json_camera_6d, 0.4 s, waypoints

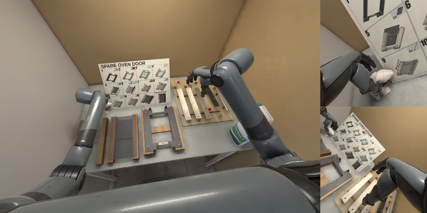R 173 -92 584, 0 57 82, -47 -72 51, 85, tips 17 -4 123, 28 97 125, 6 97 125, -17 97 121. L -377 -22 796, 0 57 82, 39 75 -53, 50, tips 17 -13 123, 27 -80 124, 6 -80 124, -16 -80 121. Base. Camera 675, 0 -57 -82
{"right": {"position": [0.173, -0.092, 0.584], "rotation": [-0.883, 0.387, -0.267, -0.470, -0.724, 0.505], "gripper": 0.085, "thumb": [0.017, -0.004, 0.123], "index": [0.028, 0.097, 0.125], "middle": [0.006, 0.097, 0.125], "ring": [-0.017, 0.097, 0.121]}, "left": {"position": [-0.377, -0.022, 0.796], "rotation": [0.921, -0.322, 0.220, 0.390, 0.754, -0.528], "gripper": 0.050, "thumb": [0.017, -0.013, 0.123], "index": [0.027, -0.080, 0.124], "middle": [0.006, -0.080, 0.124], "ring": [-0.016, -0.080, 0.121]}, "base": [0.000, 0.000, 0.000]}

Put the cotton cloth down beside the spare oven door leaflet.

{"right": {"position": [0.173, -0.092, 0.584], "rotation": [-0.883, 0.387, -0.267, -0.470, -0.724, 0.505], "gripper": 0.085, "thumb": [0.017, -0.004, 0.124], "index": [0.028, 0.097, 0.125], "middle": [0.006, 0.097, 0.125], "ring": [-0.017, 0.097, 0.121]}, "left": {"position": [-0.351, -0.048, 0.641], "rotation": [0.996, -0.078, 0.044, 0.089, 0.815, -0.573], "gripper": 0.051, "thumb": [0.017, -0.013, 0.124], "index": [0.026, -0.080, 0.124], "middle": [0.006, -0.080, 0.124], "ring": [-0.016, -0.080, 0.121]}, "base": [0.000, 0.000, 0.000]}
